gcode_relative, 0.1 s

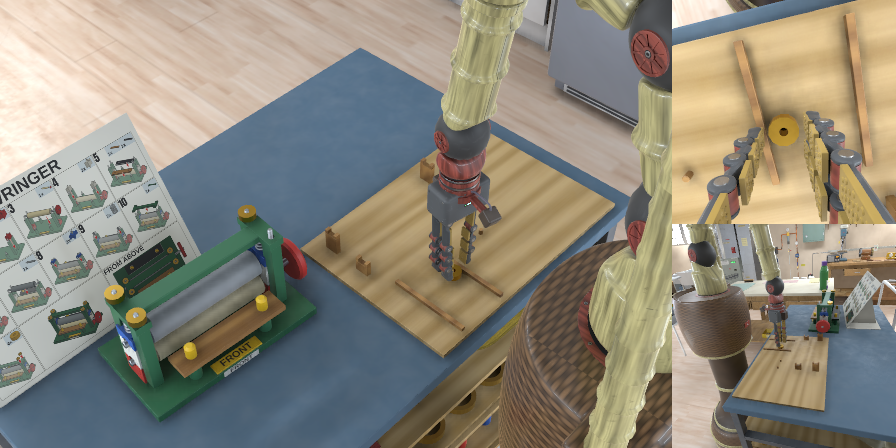R 420 -85 915, -1 0 -100, 18 98 0, 35. Base. Camera -245 782 2110, 52 -47 -71, -70 -71 -4

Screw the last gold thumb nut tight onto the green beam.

G91 G1 X-0.2 Y-0.2 Z-4.2
